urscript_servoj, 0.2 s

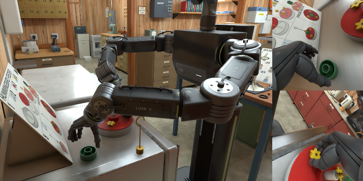R joints 87 37 -102 101 119 -55 -66, 432 -43 53, 1 2 -100, -43 91 2, 26, tips 13 21 104, 17 60 105, 3 60 105, -10 54 103, -23 55 91. L joints 74 28 -75 68 90 -57 -27, 633 84 61, 0 0 -100, -50 86 0, 74, tips 12 4 104, 17 -83 106, 3 -83 106, -11 -83 102, -23 -83 88. Torso joints 707. Base. Camera 756 640 443, -45 -82 -35, -88 48 1
servoj([1.5233, 0.6465, -1.7816, 1.7596, 2.0842, -0.9630, -1.1438]) # right
rq_move(174) # right
set_thumb([0.013, 0.021, 0.104]) # right
set_index([0.017, 0.060, 0.105]) # right
set_middle([0.003, 0.060, 0.105]) # right
set_ring([-0.010, 0.054, 0.103]) # right
set_little([-0.023, 0.055, 0.091]) # right
servoj([1.2861, 0.4913, -1.3173, 1.1813, 1.5703, -0.9870, -0.4694]) # left
rq_move(20) # left
set_thumb([0.012, 0.004, 0.104]) # left
set_index([0.017, -0.083, 0.106]) # left
set_middle([0.003, -0.083, 0.106]) # left
set_ring([-0.011, -0.083, 0.102]) # left
set_little([-0.023, -0.083, 0.088]) # left
set_torso([0.707])
set_base([0.000, 0.000, 0.0000])

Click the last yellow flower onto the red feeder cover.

servoj([1.5289, 0.6485, -1.7777, 1.7629, 2.0872, -0.9697, -1.1383]) # right
rq_move(221) # right
set_thumb([0.016, 0.047, 0.095]) # right
set_index([0.017, 0.044, 0.101]) # right
set_middle([0.003, 0.052, 0.103]) # right
servoj([1.2860, 0.4905, -1.3170, 1.1794, 1.5709, -0.9871, -0.4706]) # left
set_thumb([0.013, 0.004, 0.104]) # left
set_base([0.000, 0.000, 0.0002])
